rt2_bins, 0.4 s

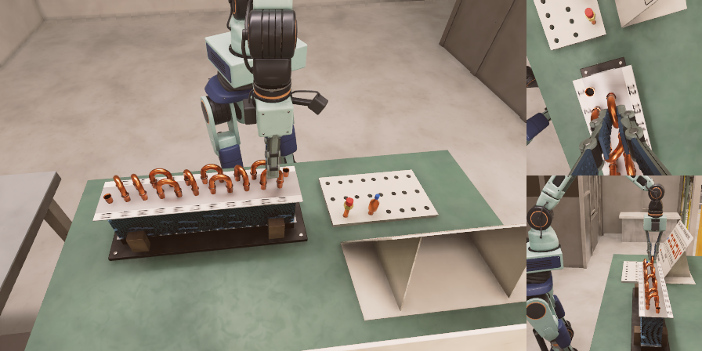R 499 -194 234, 0 1 -100, 92 -38 -1, 12. Base. Camera 909 -430 713, -60 32 -73, 48 88 -1

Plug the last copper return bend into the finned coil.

0 128 128 122 128 128 128 244 128 128 128
